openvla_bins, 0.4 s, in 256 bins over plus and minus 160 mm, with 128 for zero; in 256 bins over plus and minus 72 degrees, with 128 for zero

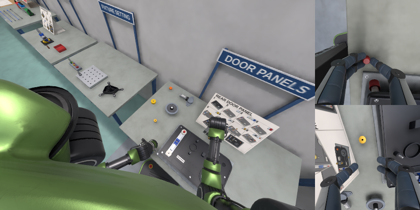R 377 179 828, 0 53 85, -72 59 -36, 43, tips 0 -31 145, 12 30 147, -12 30 146. L -38 340 864, 0 53 85, 64 -65 40, 9, tips 0 14 145, 12 -12 146, -12 -12 147. Base. Camera 930, 0 -53 -85

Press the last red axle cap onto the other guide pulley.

128 128 128 128 128 128 89 128 128 128 128 128 128 128 128 128 143 112 95 128 131 132 0 128 127 127 128 130 127 128 129 127 128 128 128
